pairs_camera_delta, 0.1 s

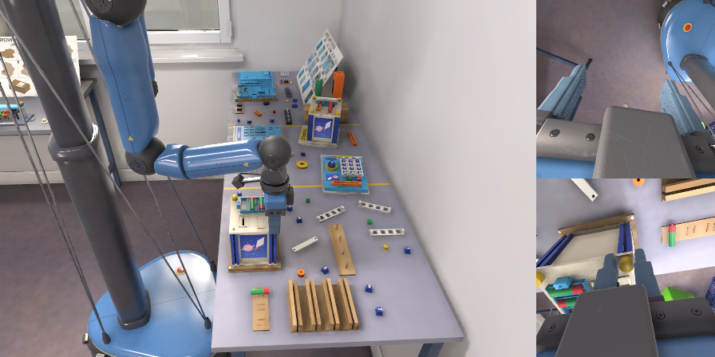R 15 119 996, 0 80 60, 4 60 -80, 24. L -500 -364 1570, 0 80 60, 30 58 -76, 94. Base. Camera 846, 0 -80 -60

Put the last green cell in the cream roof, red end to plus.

R: position x=+0 y=-13 z=-9 rotation rx=+0.0 ry=-0.8 rz=-0.6 grip=+38 | L: position x=+0 y=+0 z=+0 | base forward=+0 left=+0 turn_left=+0.0
